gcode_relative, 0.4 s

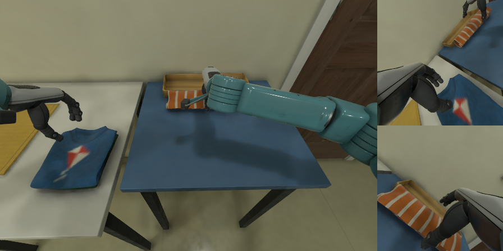R 682 -52 90, 44 0 -90, 90 2 44, 96, tips 16 -10 123, 21 104 125, 4 104 125. L 486 302 129, -1 0 -100, -99 14 1, 49, tips 15 -15 124, 21 -79 125, 4 -79 125. Base. Head 1 48. Camera 229 1 422, 67 1 -74, 2 -100 0

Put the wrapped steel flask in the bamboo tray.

T1 G91 G1 X24.8 Y-2.3 Z-37.7 A-0.1 B0.3 C1.3 S85.9
T1 M100 (thumb) 0.3 5.6 1.0
T1 M100 (index) -0.1 -5.1 0.5
T1 M100 (middle) 0.0 -4.8 0.0
T2 G91 G1 X0.0 Y0.0 Z0.0 A0.0 B0.0 C0.0 S49.7
